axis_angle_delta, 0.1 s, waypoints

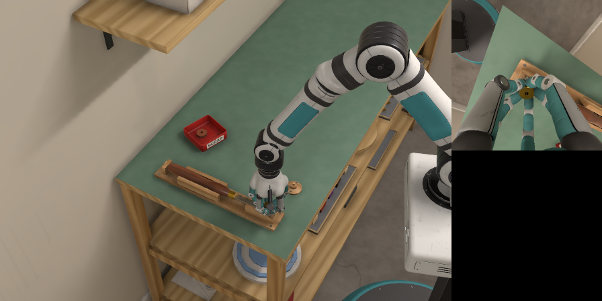R 522 -25 68, 0 0 -100, 73 -68 0, 22, tips 0 -18 146, 16 -10 146, 15 12 146, -7 18 147, -19 -1 146. Base. Camera 374 995 1393, 17 -66 -73, -98 -20 -5

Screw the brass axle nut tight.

position: 0.0 0.0 0.1; rotation: 0.00 -0.02 -1.00 19.9; gripper: 0.6; thumb: 0.0 0.9 -0.5; index: -0.9 1.2 -0.6; middle: -1.5 -0.5 -0.6; ring: 0.2 -1.6 -0.7; little: 1.6 -0.6 -0.7
base: 0.0 0.0 0.0
